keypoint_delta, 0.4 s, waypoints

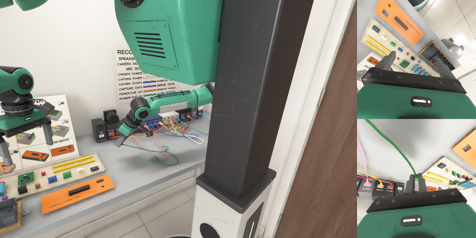R -241 458 779, -48 87 11, -22 0 -98, 10. L -424 336 507, 0 100 0, -36 0 -93, 110. Base. Camera 548, 2 39 92, 100 -5 0

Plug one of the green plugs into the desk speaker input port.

R422499536528499534516499561 L500500500 B500500500
